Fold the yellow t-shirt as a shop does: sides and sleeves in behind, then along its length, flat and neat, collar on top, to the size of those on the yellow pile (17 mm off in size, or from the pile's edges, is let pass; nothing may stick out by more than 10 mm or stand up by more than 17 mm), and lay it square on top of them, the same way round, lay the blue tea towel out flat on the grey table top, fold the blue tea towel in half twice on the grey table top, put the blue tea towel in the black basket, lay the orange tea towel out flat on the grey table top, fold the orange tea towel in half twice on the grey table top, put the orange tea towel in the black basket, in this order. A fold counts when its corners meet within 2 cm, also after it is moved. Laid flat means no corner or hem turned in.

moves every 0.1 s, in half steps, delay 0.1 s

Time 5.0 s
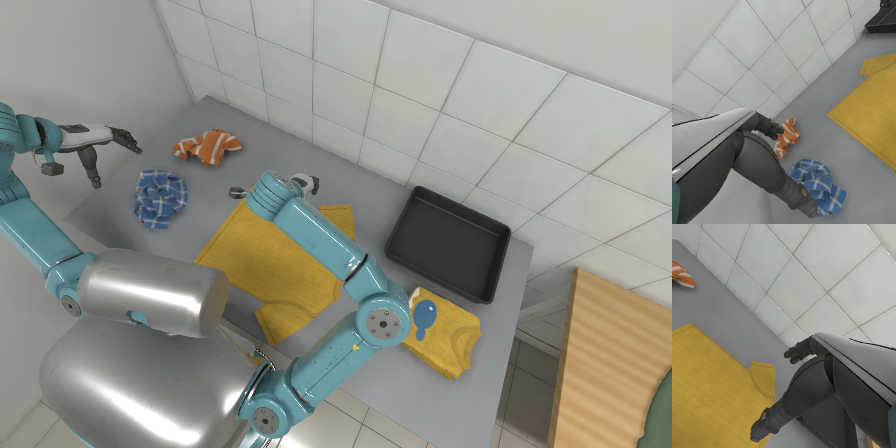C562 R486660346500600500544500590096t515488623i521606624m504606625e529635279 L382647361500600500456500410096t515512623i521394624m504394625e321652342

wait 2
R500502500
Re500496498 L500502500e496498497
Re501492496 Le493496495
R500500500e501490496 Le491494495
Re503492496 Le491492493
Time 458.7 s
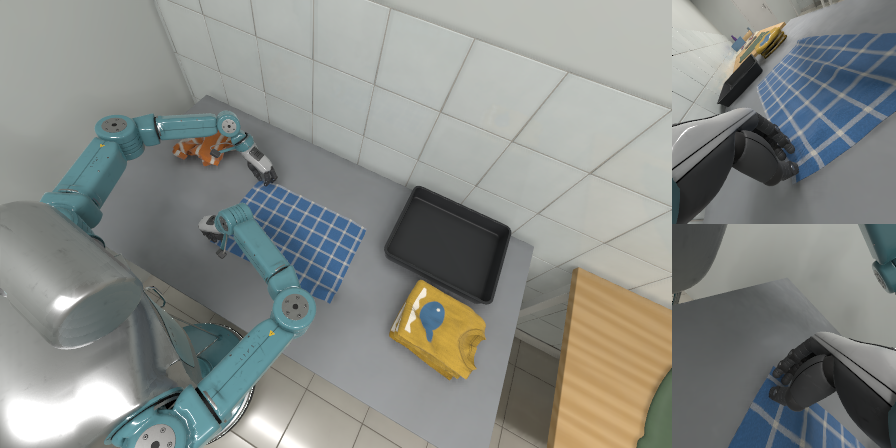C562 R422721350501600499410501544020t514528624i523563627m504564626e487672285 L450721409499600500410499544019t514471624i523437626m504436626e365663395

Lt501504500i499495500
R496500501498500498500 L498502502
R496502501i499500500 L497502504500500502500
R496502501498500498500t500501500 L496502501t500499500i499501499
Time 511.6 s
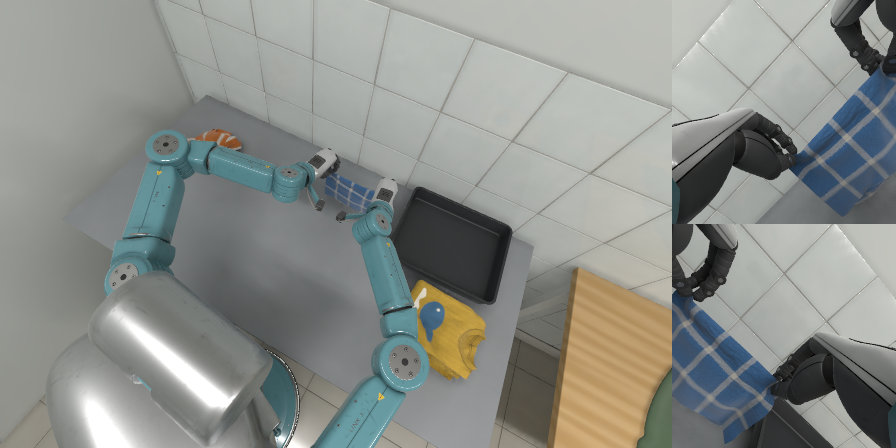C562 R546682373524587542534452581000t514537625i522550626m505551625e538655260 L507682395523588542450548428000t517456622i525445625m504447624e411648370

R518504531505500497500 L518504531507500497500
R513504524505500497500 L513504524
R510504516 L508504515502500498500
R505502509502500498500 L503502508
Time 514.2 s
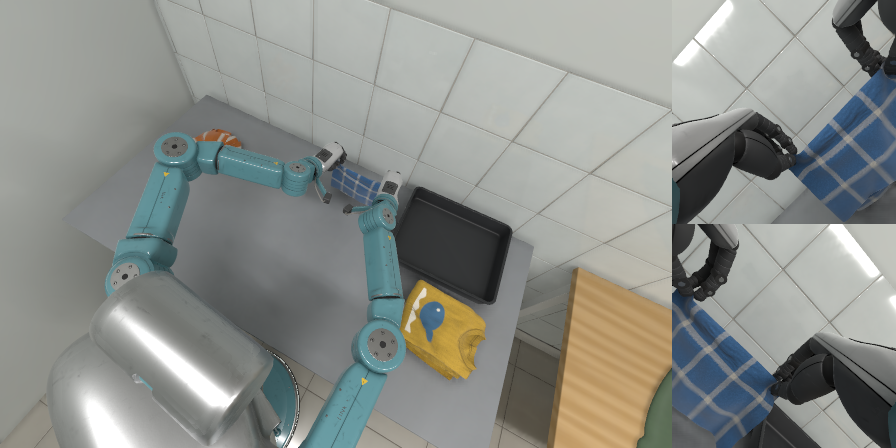C562 R551684381526585546533447578000t514537625i522550626m505551625e530658267 L512684403526585546452553430000t517456622i525446625m504447624e414650371

R500528498 L498530498
R500532498 L498530498
R495530491 L495530491
R490524482e525508481 L490526482
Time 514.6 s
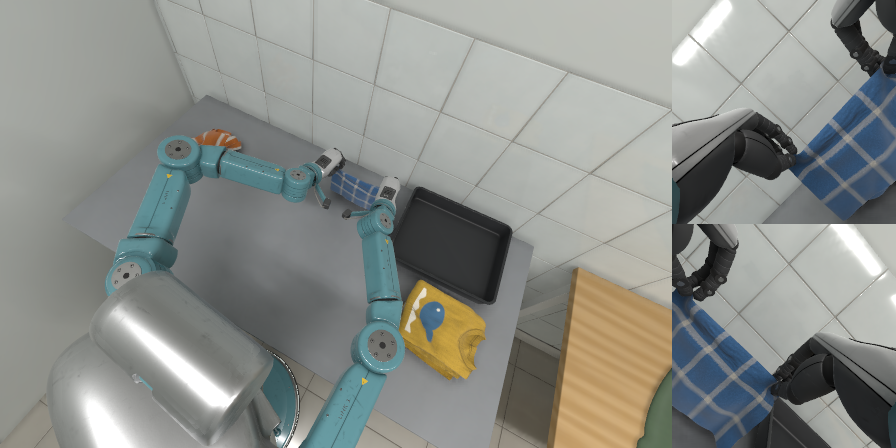C562 R551691381526585546533447578000t514537625i522550626m505551625e530661266 L511691402526585547452553430000t517456622i525446625m504447624e414653371

R486520474e532506476 L485520476
R484514469 L482514471
R483512467500502502500 L482512469
R485510467 L482510469
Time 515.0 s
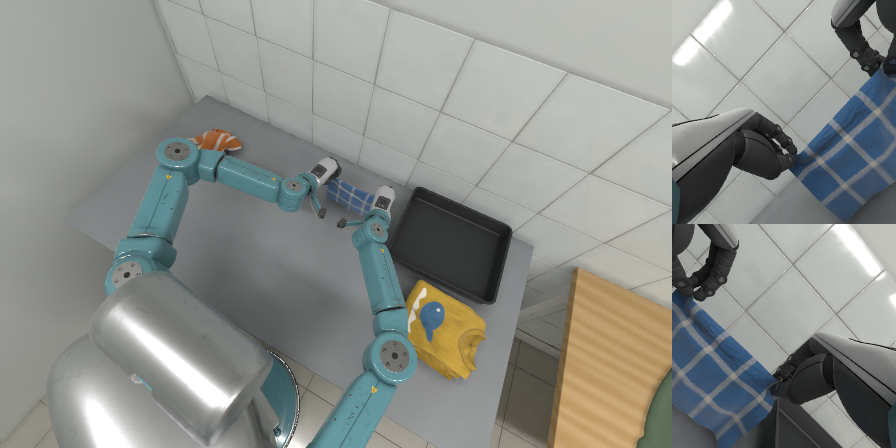C562 R548695375526585546533447578000t514537625i522550626m505551625e536663262 L508695397526585547452553430000t517456622i525446625m504447624e413655371

R484510469 L482510469
R484510471498498502500 L482510469498500502500e496496499
R484510471496498501500 L484510471
R486510474495500503500 L486508474495500503500
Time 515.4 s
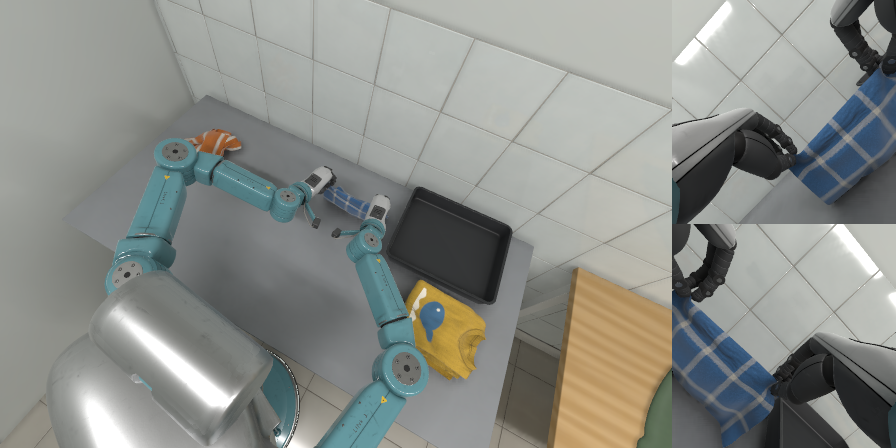C562 R544697368525585546533448579000t514537625i522550626m505551625e541665256 L505697390526585546452553430000t517456622i525446625m504447624e411655371

R485510476495500503500 L485512476493500503500
R485510476493500503500e512494488 L487510478493500503500
R489510478 L489510480495500503500
R492508485496500501500 L490508484
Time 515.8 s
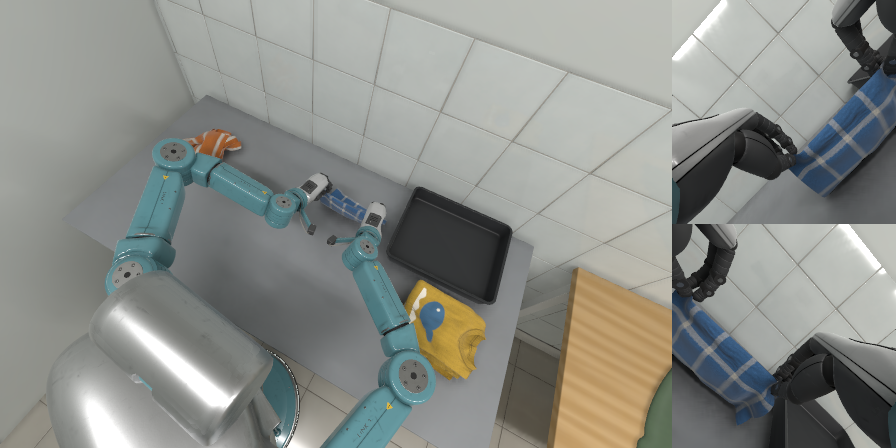C562 R541699363524587543535452580000t514537625i522550626m505551625e544665253 L502699385524587543450549428000t517456622i525446625m504447624e410656371

R496506489 L494506489498500502500
R497502493 L497504493
hold
hold
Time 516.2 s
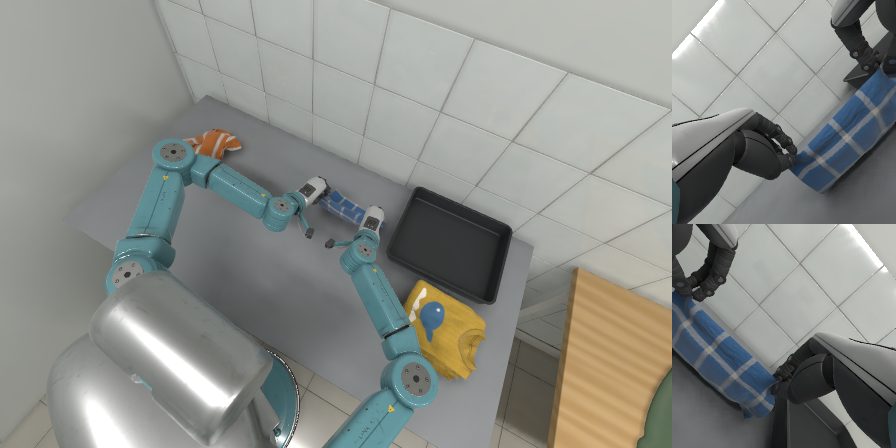C562 R540700361523588541535453581000t514537625i522550626m505551625e546665252 L501700382523588542450547428000t517456622i525445625m504447624e409656371

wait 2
R501496504500498500500 L501496504
R505490509500496498500 L503490508
R508482513501492494500 L508482513504500499500
R511476520501488492500 L511476520507500497500
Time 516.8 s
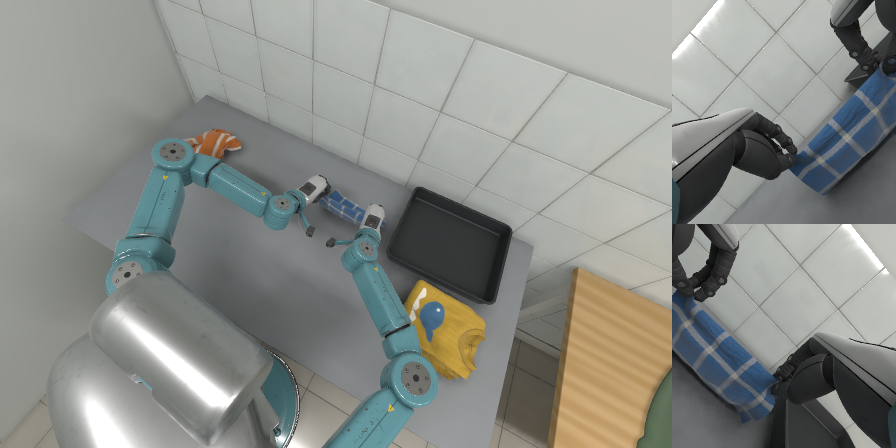C562 R540699362523588542533452582000t514537625i522550626m505551625e545665252 L501699384523588542450548428000t517456622i525445625m504447624e409656371

R513476524503486490500 L513474524507500497500
R513476524503486490500 L512478526505500497500
R515480524502486488500 L514482526505500497500
R514484526500484488500 L514484526507500497500
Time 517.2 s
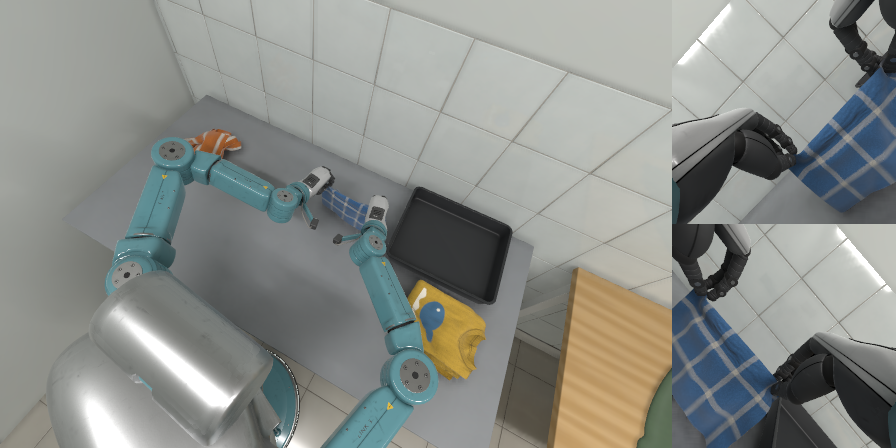C562 R543694367525585546521449583000t514538625i522550626m505550625e545662254 L504694389525585546451552430000t517456622i525446625m504447624e410655371

R514488528500482488500 L516484527507500497500e508492499
R516488529500482486500 L516486529507500497500e508492499
R516490527500484486500 L514490528507500497500e510496499
R516492527500484488500 L514494526505500497500
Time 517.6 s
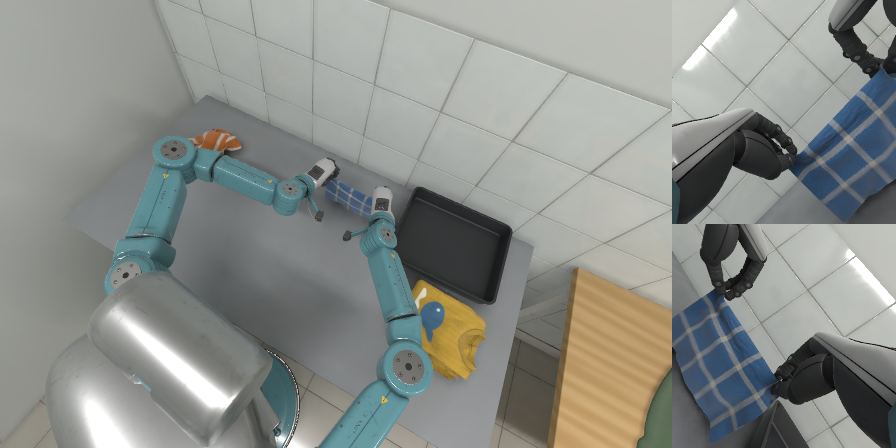C562 R546691373527583549505448585000t514538625i522550626m505550625e542658257 L507691395527583550452556432000t517456622i525446625m504447624e411653371

R513494520499488492500 L511496522
R508494513501492494500e488500510 L506496513502500498500
hold
L502500502
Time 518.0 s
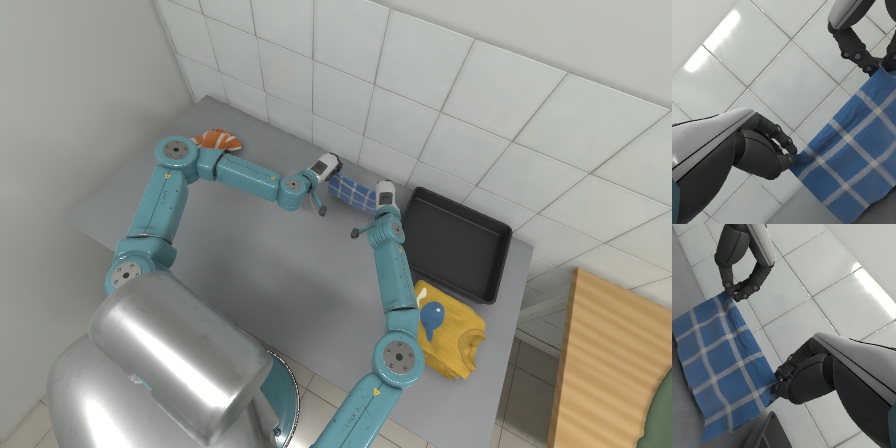C562 R549690377528581551496448585000t514538625i522550626m505550625e538656260 L509690399528581551453558433000t517456622i525446625m504447624e413653371

hold
hold
hold
hold
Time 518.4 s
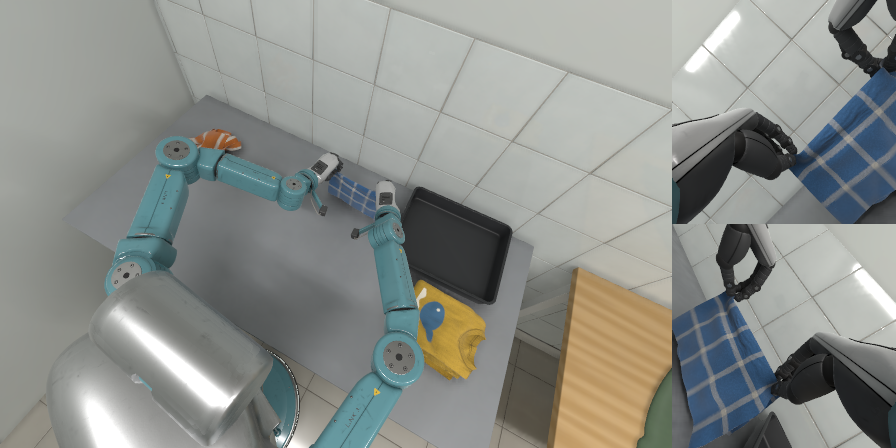C562 R549690377528581551495448585000t514538625i522550626m505550625e538657260 L510690399528581551453558433000t517456622i525446625m504447624e413653371

hold
hold
hold
hold
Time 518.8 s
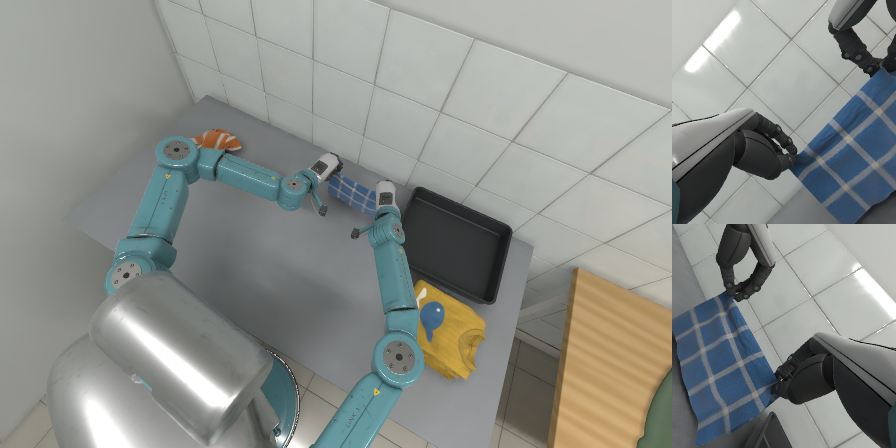C562 R549690377528581551495448585000t514538625i522550626m505550625e538657260 L510690399528581551453558433000t517456622i525446625m504447624e413653371

hold
hold
hold
hold
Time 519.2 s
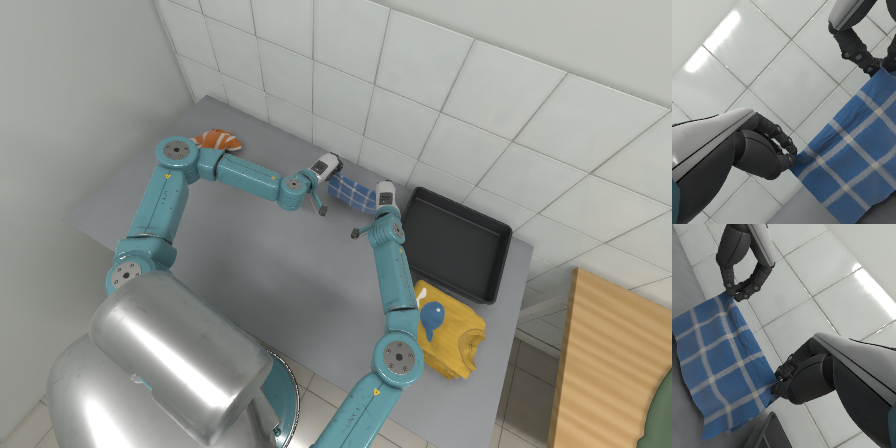C562 R549690377528581551495448585000t514538625i522550626m505550625e538657260 L510690399528581551453558433000t517456622i525446625m504447624e413653371

hold
hold
hold
hold
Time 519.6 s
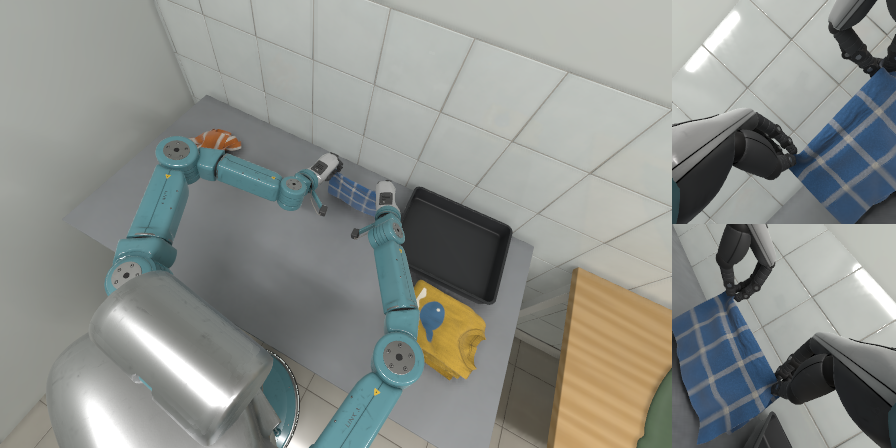C562 R549690377528581551495448585000t514538625i522550626m505550625e538657260 L510690399528581551453558433000t517456622i525446625m504447624e413653371

hold
hold
hold
hold
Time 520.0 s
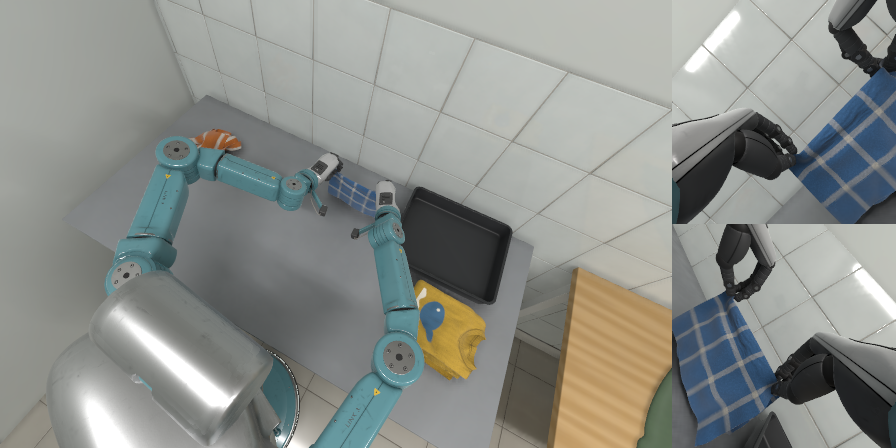C562 R549690377528581551495448585000t514538625i522550626m505550625e538657260 L510690399528581551453558433000t517456622i525446625m504447624e413653371

hold
hold
hold
hold
hold
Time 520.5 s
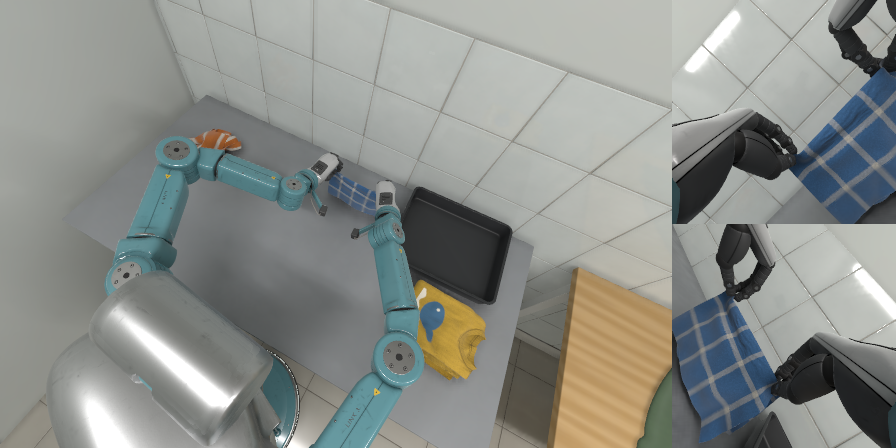C562 R549690377528581551495448585000t514538625i522550626m505550625e538657260 L510690399528581551453558433000t517456622i525446625m504447624e413653371

hold
hold
R498500498 L496500497
R497498493498502502500e505504495 L495498493498500502500
R494494485493504507500e510504489 L492496485493500505500
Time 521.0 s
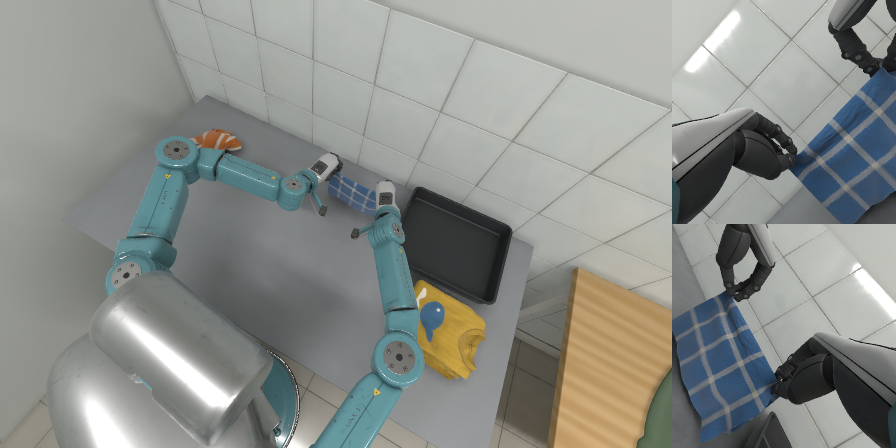C562 R548690377528581551495448585000t514538625i522550626m505550625e538657260 L509690399528581551453558433000t517456622i525446625m504447624e413653371

R489492476488506510500 L487492478489500506500
R483490467486508512500 L480488469483500508500
R478486460484510516500 L478486460478500511500
R475486452479512517500 L474486454478500513500
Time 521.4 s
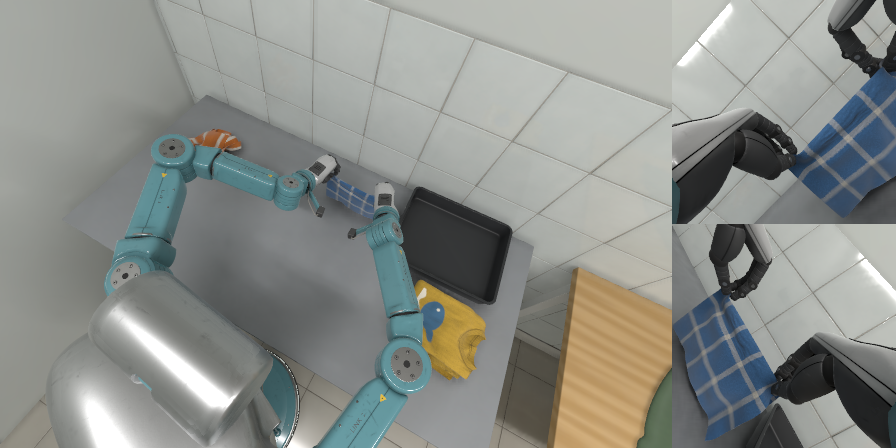C562 R546689372525586544502454589000t514538625i522550626m505550625e541656257 L507688394525586544451550429000t517456622i525446625m504447624e411651371

R473488450477512519500 L473488451476500515500
R473490450477512519500 L471492449476500515500
R473492450477512517500 L471494449476500515500e494478497
R471494447478510515500 L471496449476500515500e494478497
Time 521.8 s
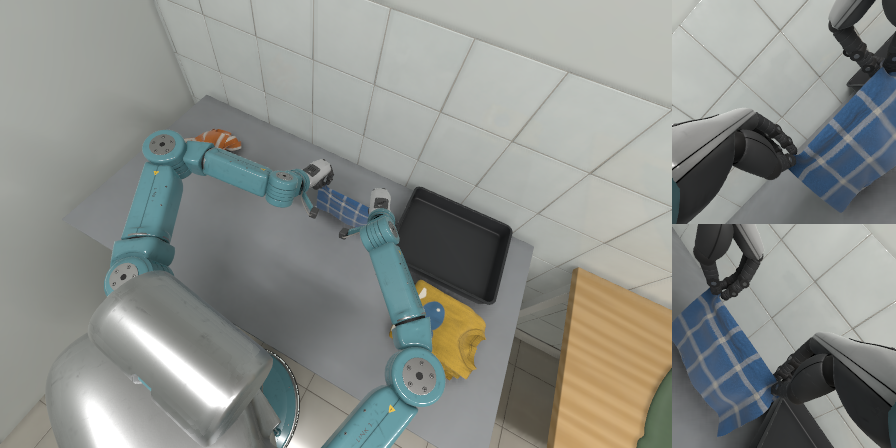C562 R540686361516595528516470594000t514538625i522550626m505550625e544650254 L501686383516595528447532422000t517456622i525445625m504447624e409648370

R471496447478510515500e508472487 L469496449476500513500
R471496447476510515500 L469496447476500513500
R469498447476508515500 L471496447476500513500
R470498445476508513500 L472498445476500515500
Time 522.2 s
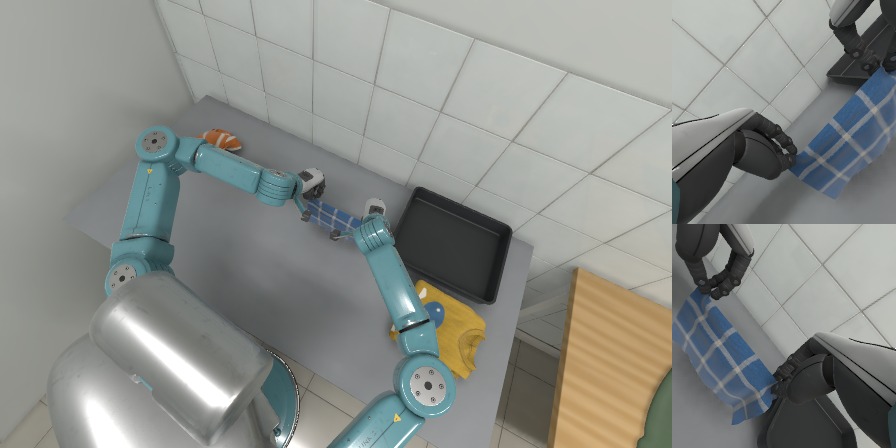C562 R533686349507599511525488596000t514538625i522550626m505550625e546645251 L494686371507599511445513418000t517456622i525445625m504447624e407645370

R472498445476508513500 L470498445478500515500
R471498447476508513500 L469498447478500513500
R469500447476508515500 L469500447476500513500e496488497
R470502445476506513500 L469502447476500513500
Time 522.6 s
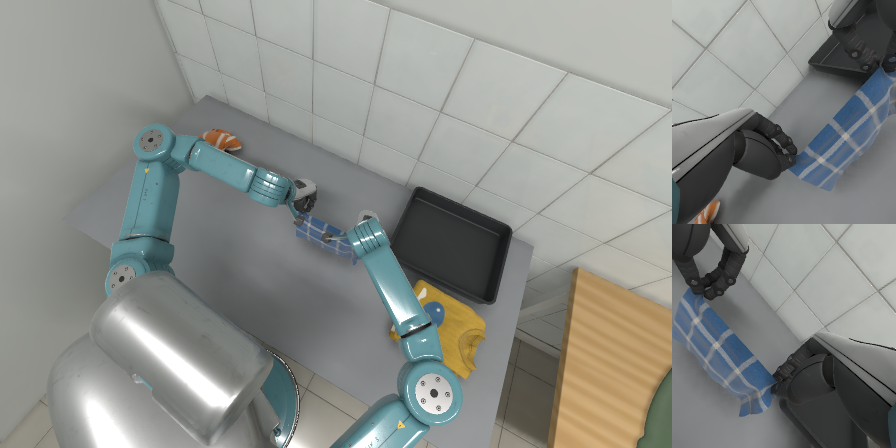C562 R527685337498600494531507595000t514538625i522550626m505550625e547642249 L487685358497600494444494417000t517456622i525445625m504447624e407643370

R472502445478506513500 L472504445478500513500
R471508447478506511500 L471508447478500513500
R471512447476506511500e503494494 L471512447478500513500
R471516449476506511500e503496494 L471516449478500513500
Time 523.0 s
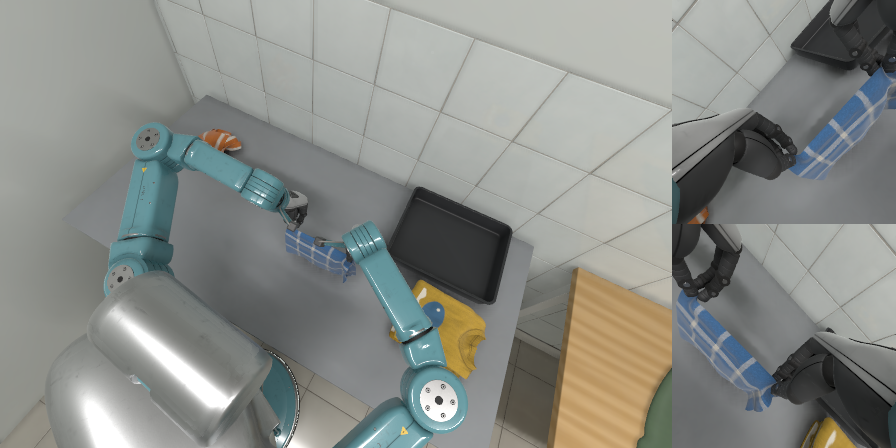C562 R520686325488597478535525590000t514538625i522550626m505550625e548641247 L481686346488597478446475420000t516456622i525446625m504447624e407642369

R475516452478504509500 L473516453480500511500
R480516461483504508500 L478514460484500510500
R484512469487504506500 L484512469487500508500
R489508480491502505500 L489510480491500505500
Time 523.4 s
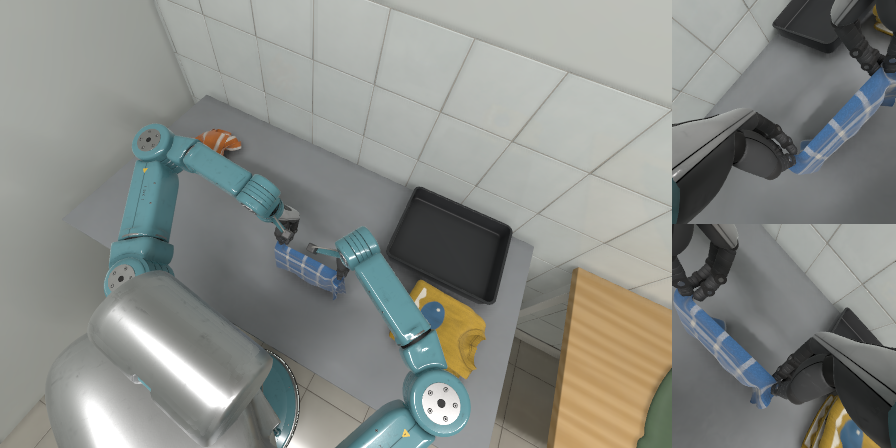C562 R514689314481591464536541584000t514538625i522550626m505550625e549641246 L474689336480591465449460424000t516456622i525446625m504447624e407643370

R494504489 L494506489496500501500
R497502495498500502500
hold
hold
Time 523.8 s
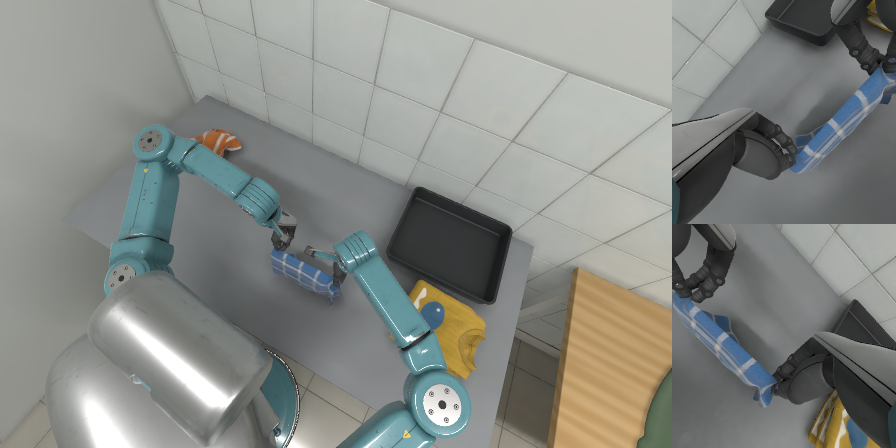C562 R512690311478589461536545582000t514538625i522550626m505550625e549642245 L473690333479589461449456426000t516456622i525446625m504447624e407643370

hold
hold
hold
hold
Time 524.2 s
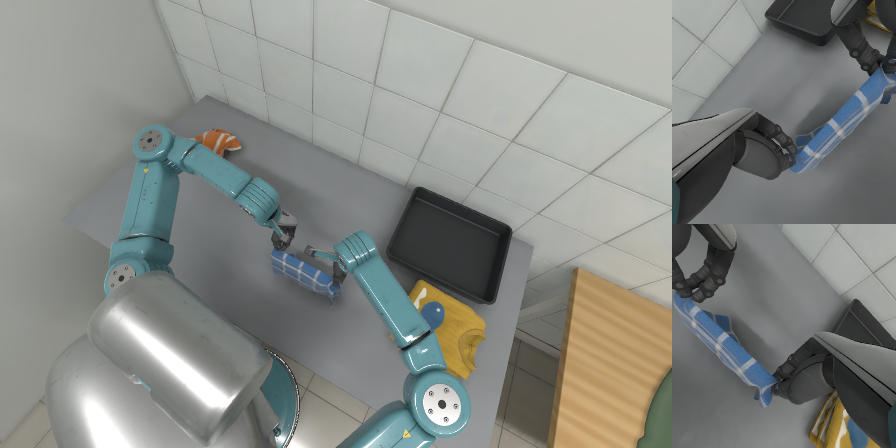C562 R512690311478589460535545582000t514538625i522550626m505550625e549642245 L473690333478589461449456426000t516456622i525446625m504447624e407643370

hold
hold
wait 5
R504492499 L502492498
R511484496 L509484495
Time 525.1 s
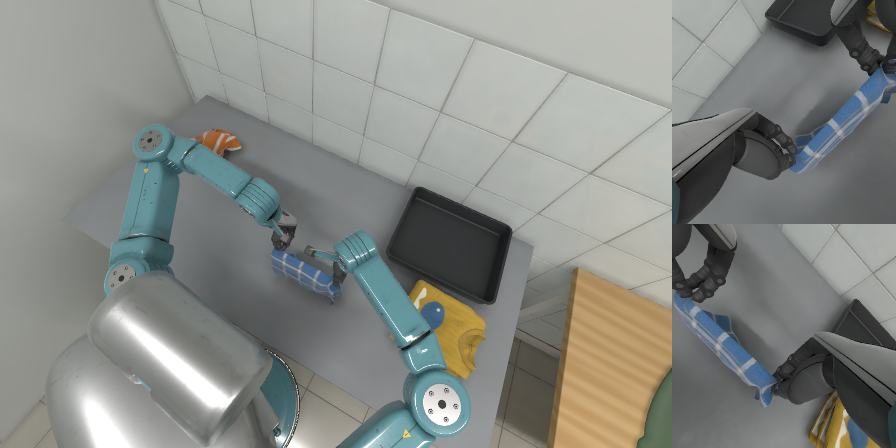C562 R512690311478589460535545582000t514538625i522550626m505550625e549642245 L473690333478589461449455426000t516456622i525446625m504447624e407643370

R518478490500502500500 L518478490500504500500
R524478485500506500500 L526478486500506500500
R527484480502512498500 L531484482500512498500e535480495
R528492474503516496500e517488466 L533492481502516498500
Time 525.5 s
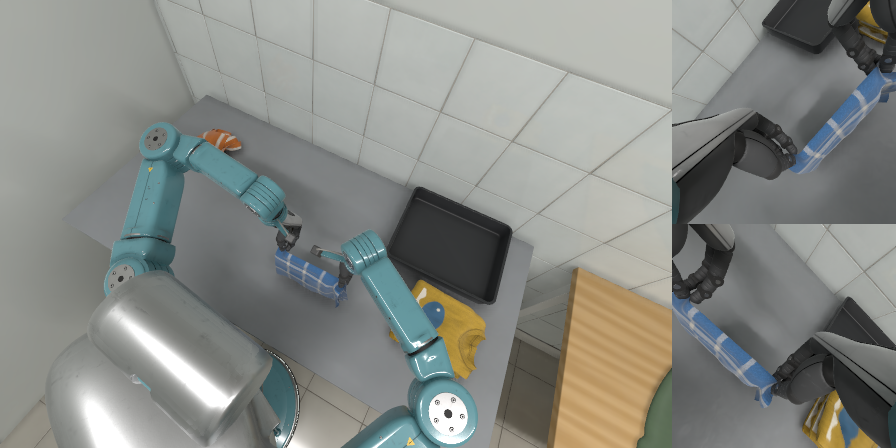C562 R516686309477589461537545581000t514538625i522550626m505550625e551640243 L476686331478589461448456427000t516456622i525446625m504447624e412641369

R525496467503518496500 L533496479504518499500
R522496463502518498500 L534496477505518497500
R519498456502518498500 L534498475503518496500
R517498452502518498500 L534498475502518498500
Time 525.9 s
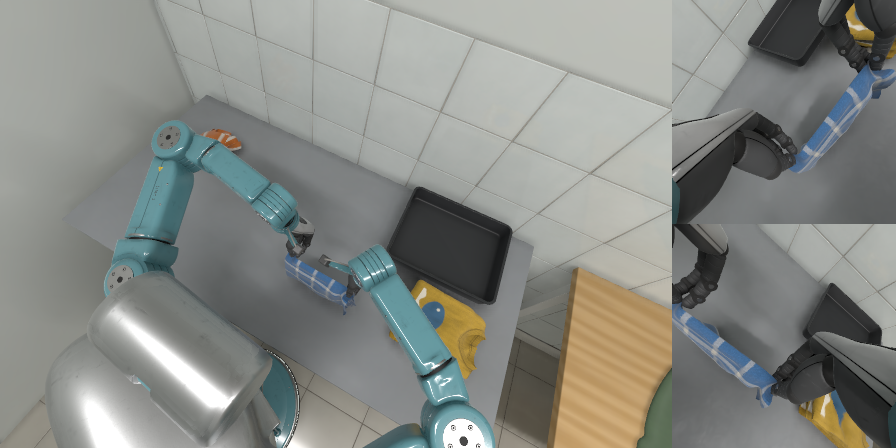C562 R521685302474591467549542576000t514538625i522550626m505550625e555639235 L484685326474591467437458434000t516456622i525446625m504447624e420638368

R514498447503518496500 L532500472502518498500
R510498443503518496500 L533500470503518496500
R507498440502516498500 L533500470503516496500
R507500442502514498500 L530498472502514498500
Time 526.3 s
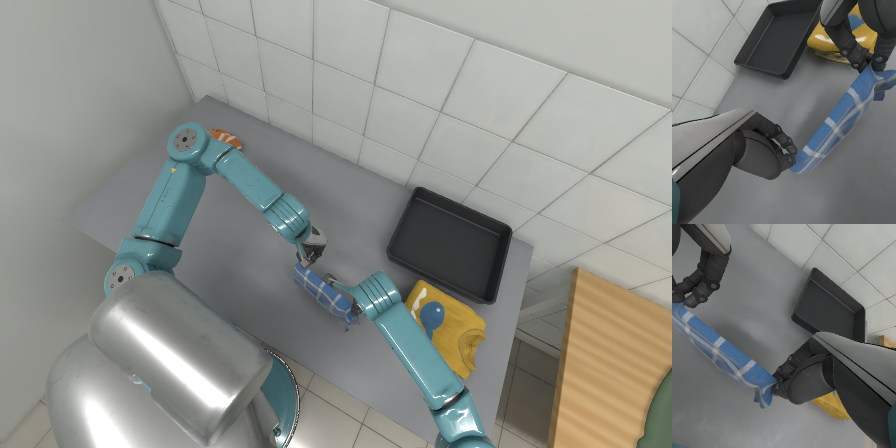C562 R524685290472592473560539570000t514538625i522550626m505550625e559638224 L491685320472592473428461443000t516456622i525446625m504447624e429637366

R504500456502510498500 L523498479502512498500
R502500474500506500500 L514500488500508498500
R500500488498504500500 L505500495
hold
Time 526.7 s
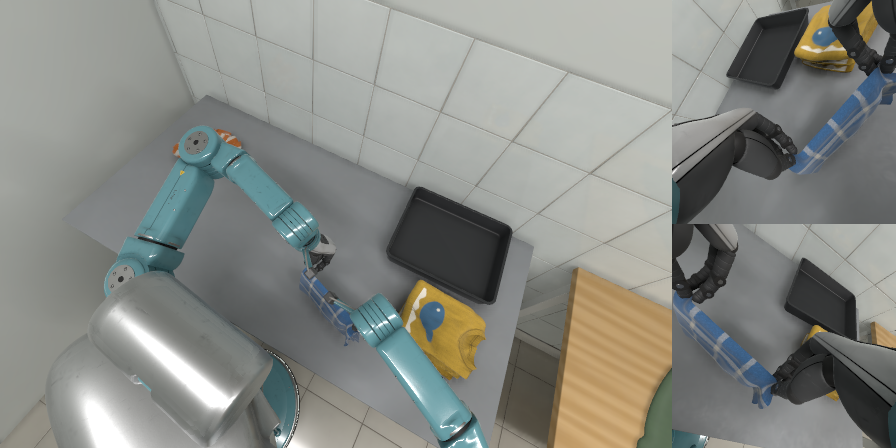C562 R524685282471593476565538566000t514538625i522550626m505550625e561638215 L496685316471592476424462448000t516456622i525446625m504447624e436636364

R500500500500500500500
hold
hold
hold
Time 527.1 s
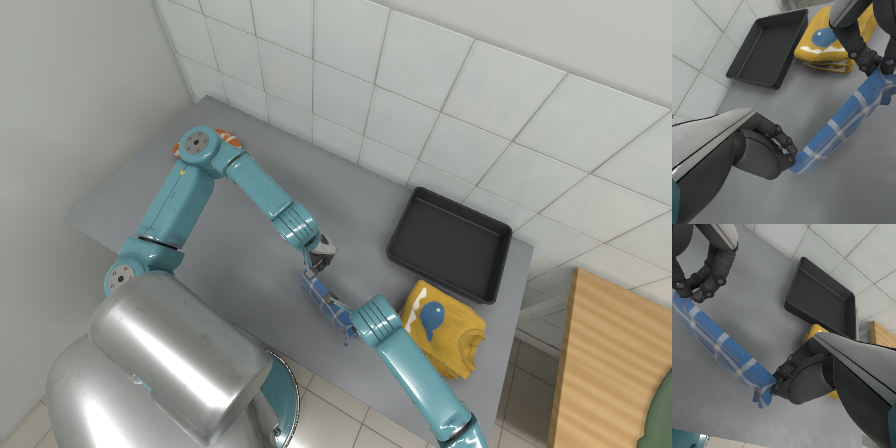C562 R524685282471593476565537566000t514538625i522550626m505550625e561638215 L496685316471592476424462448000t516456622i525446625m504447624e436636364

B494498506
B484493516
B472488527
B462483536
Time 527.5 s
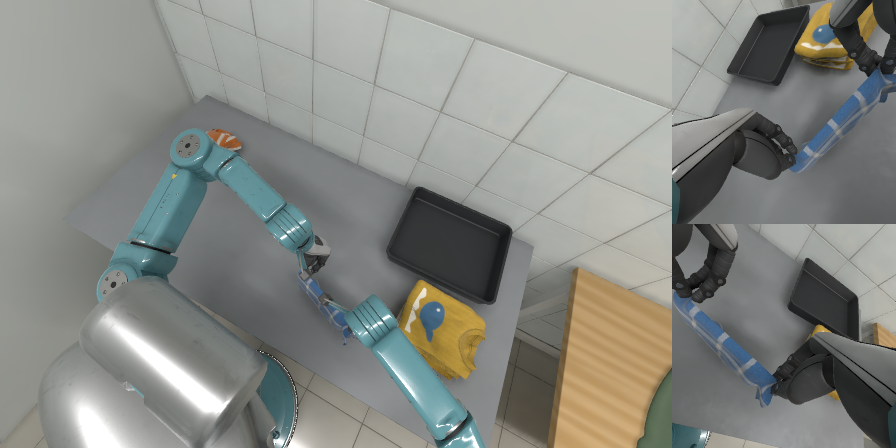C562 R521685281472593475563538568000t514538625i522550626m505550625e560638215 L491685314471592474426462445000t516456622i525446625m504447624e432637361

B454479544
B448476550
B445474554
B444473555
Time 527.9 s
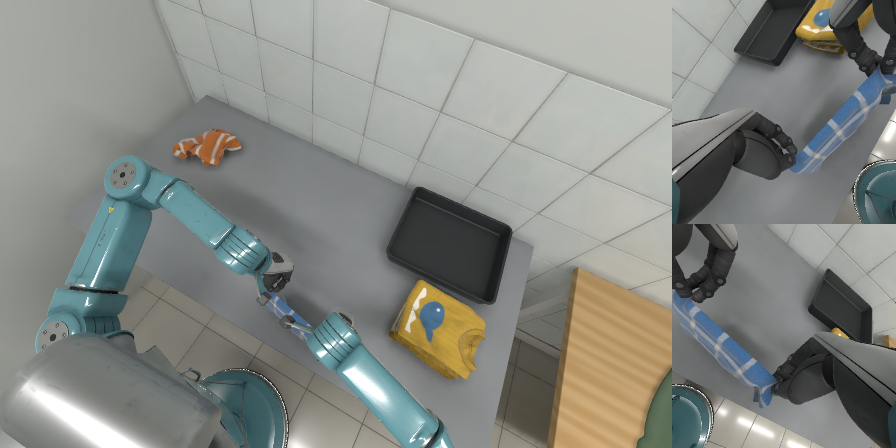C562 R503685272476593471553538576000t514538625i522550626m505550625e552638213 L469685301475592471434462435000t516456622i525446625m504447624e406636341

B444474554
B448476551
B454478546
B461482539
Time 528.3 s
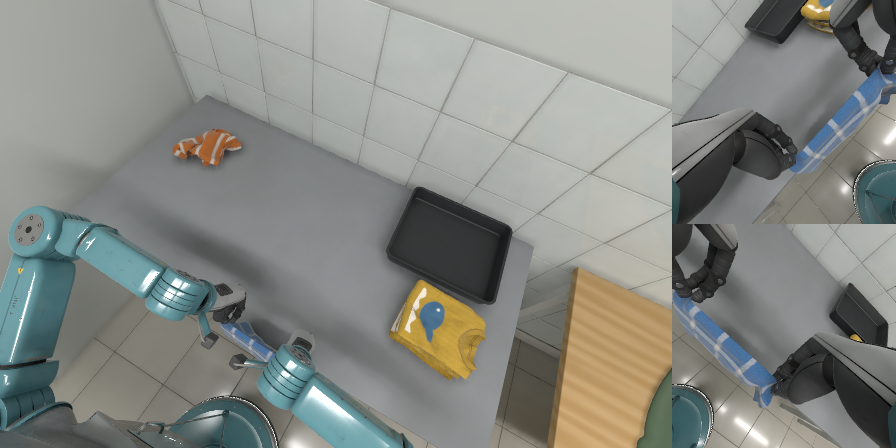C562 R485685259481593468540537584000t514538625i522550626m505550625e543638209 L446684282481592467445462425000t516456622i525446625m504447624e377636311

B470487529
B481492518
R502500502 B492497508
hold
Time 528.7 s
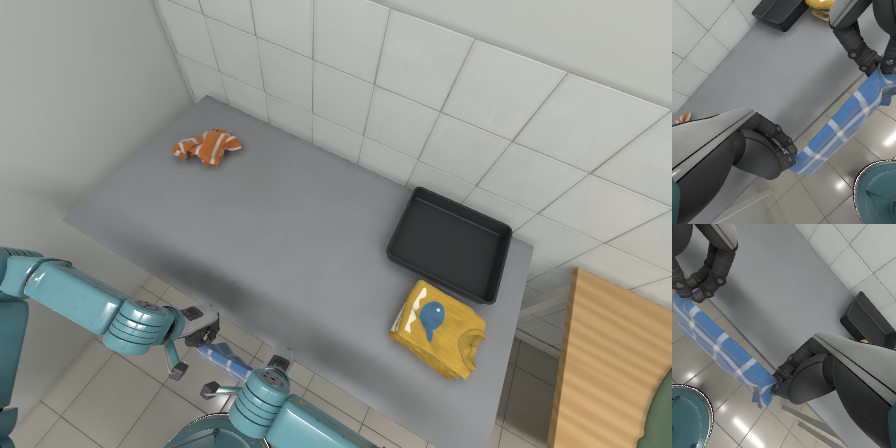C562 R477685252484593466533537587000t514538625i522550626m505550625e538638206 L437684271483593466451462421000t516456622i525446625m504447624e363636292

hold
hold
hold
hold
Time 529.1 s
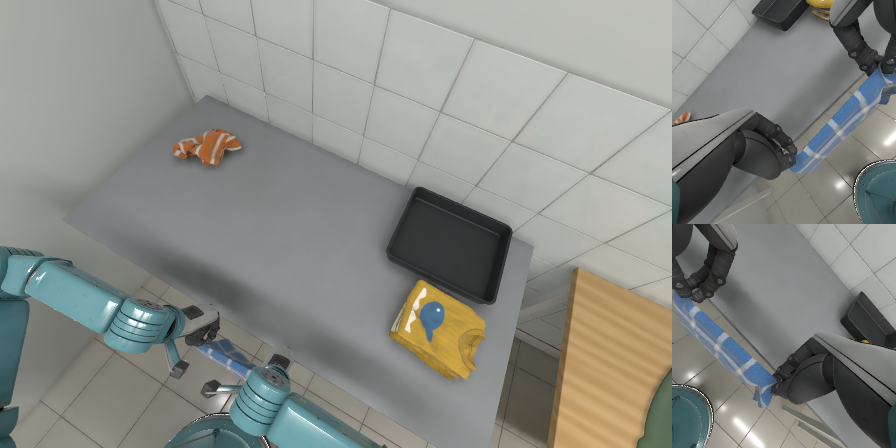C562 R477685252484593466533538587000t514538625i522550626m505550625e538638206 L437685272483592466451462421000t516456622i525446625m504447624e363636291

hold
hold
hold
hold
